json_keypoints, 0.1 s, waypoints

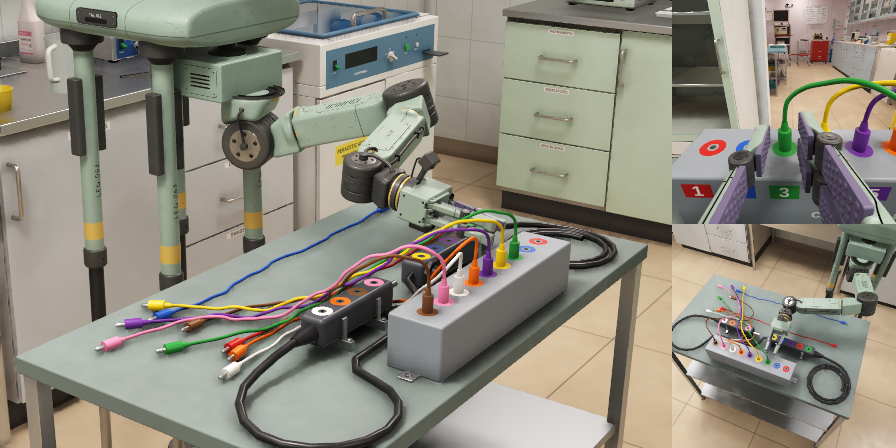R 924 -253 977, 99 3 -15, 3 -100 -1, 25. Base. Camera 1705 -1760 1576, -55 77 -33, 81 59 1
{"arm": {"points": [805.2, -257.1, 995.5, 923.0, -230.4, 977.4, 924.5, -275.9, 976.8]}, "base": [0.0, 0.0, 0.000]}

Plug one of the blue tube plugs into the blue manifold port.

{"arm": {"points": [769.6, -240.2, 1019.1, 887.1, -223.0, 990.7, 883.8, -268.1, 986.1]}, "base": [0.2, 0.2, 0.000]}
